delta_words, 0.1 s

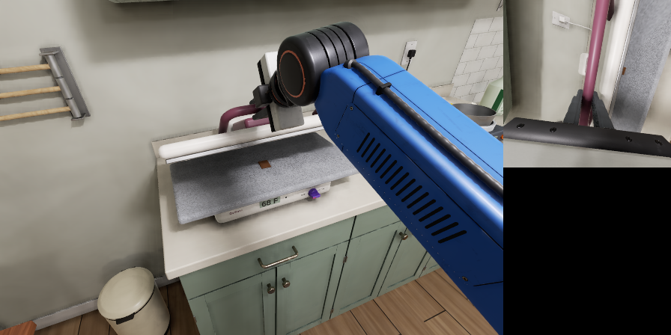R 3 198 552, -30 49 82, 17 87 -46, 22. Camera 540, -3 55 84, 100 5 0

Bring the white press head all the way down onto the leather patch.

R right 8 down 53 near 22 tipnear 3 tipright 1 close 8
